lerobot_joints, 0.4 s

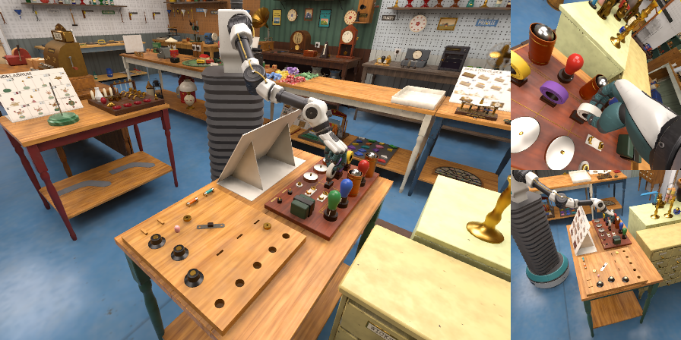R joints 14 55 51 45 -44 10, 380 -741 95, -3 -3 -100, 78 -62 0, 13, tips 16 32 124, 24 60 125, 6 59 125, -10 43 56, -22 42 51. Torso joints 445. Base. Camera 54 -1608 597, 3 86 -51, 100 -2 1
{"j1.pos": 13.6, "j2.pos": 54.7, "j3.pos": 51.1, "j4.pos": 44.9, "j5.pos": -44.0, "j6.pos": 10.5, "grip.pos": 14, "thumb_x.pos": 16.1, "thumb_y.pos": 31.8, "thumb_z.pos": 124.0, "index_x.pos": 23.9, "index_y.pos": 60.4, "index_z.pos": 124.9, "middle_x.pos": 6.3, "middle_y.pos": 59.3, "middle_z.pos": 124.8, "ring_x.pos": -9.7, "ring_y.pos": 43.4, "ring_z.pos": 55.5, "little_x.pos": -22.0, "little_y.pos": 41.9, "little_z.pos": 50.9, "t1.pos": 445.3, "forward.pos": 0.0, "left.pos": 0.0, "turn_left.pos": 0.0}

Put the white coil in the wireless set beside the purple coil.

{"j1.pos": 15.1, "j2.pos": 53.5, "j3.pos": 48.8, "j4.pos": 44.4, "j5.pos": -43.1, "j6.pos": 8.9, "grip.pos": 0, "thumb_x.pos": 16.0, "thumb_y.pos": 46.8, "thumb_z.pos": 119.0, "index_x.pos": 22.9, "index_y.pos": 54.3, "index_z.pos": 123.2, "middle_x.pos": 5.7, "middle_y.pos": 49.8, "middle_z.pos": 120.4, "ring_x.pos": -9.9, "ring_y.pos": 42.8, "ring_z.pos": 55.7, "little_x.pos": -21.7, "little_y.pos": 41.9, "little_z.pos": 50.9, "t1.pos": 445.3, "forward.pos": 0.0, "left.pos": 0.1, "turn_left.pos": 0.0}
